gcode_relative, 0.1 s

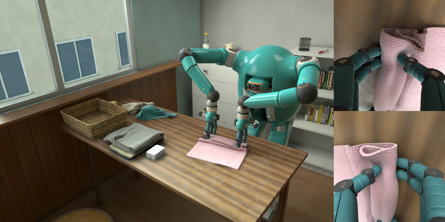R 438 -135 779, 16 3 -99, -97 -18 -16, 25, tips 0 -22 145, 12 19 146, -12 20 146. L 421 50 779, 15 2 -99, 97 19 15, 27, tips 0 23 145, 12 -22 146, -12 -21 146. Base. Camera 1603 653 1557, -66 -64 -40, -67 74 -6

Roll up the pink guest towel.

T1 G91 G1 X1.4 Y0.3 Z-0.1 A-0.1 B-0.9 C0.0 S17.3
T1 M100 (thumb) 0.0 2.2 -0.2
T1 M100 (index) 0.0 -1.3 0.0
T2 G91 G1 X1.0 Y-0.6 Z0.0 A0.5 B-0.5 C0.0 S21.1
T2 M100 (thumb) 0.0 3.1 0.1
T2 M100 (index) 0.0 1.0 0.0
